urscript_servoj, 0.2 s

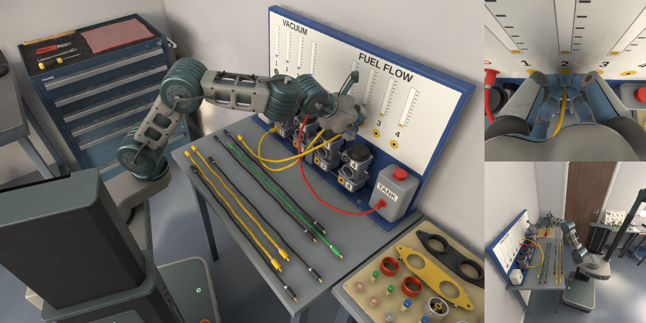R joints 65 51 31 74 -37 30 122, 44 -748 222, 25 -70 -67, -82 21 -53, 6, tips 0 -9 159, 11 0 159, 0 16 157, -17 0 158. Torso joints 549. Base. Camera -591 -282 800, 70 -14 -70, -26 -96 -7
servoj([1.1359, 0.8846, 0.5486, 1.2948, -0.6538, 0.5273, 2.1355])
rq_move(245)
set_thumb([0.000, -0.009, 0.159])
set_index([0.011, 0.000, 0.159])
set_middle([0.000, 0.016, 0.157])
set_ring([-0.017, 0.000, 0.158])
set_torso([0.549])
set_base([0.000, 0.000, 0.0000])

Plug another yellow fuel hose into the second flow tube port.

servoj([1.1349, 0.8949, 0.5372, 1.3063, -0.6652, 0.5185, 2.1334])
rq_move(214)
set_thumb([0.000, -0.023, 0.158])
set_index([0.024, 0.000, 0.157])
set_middle([0.000, 0.024, 0.157])
set_ring([-0.024, 0.000, 0.158])
set_base([0.000, 0.000, 0.0010])
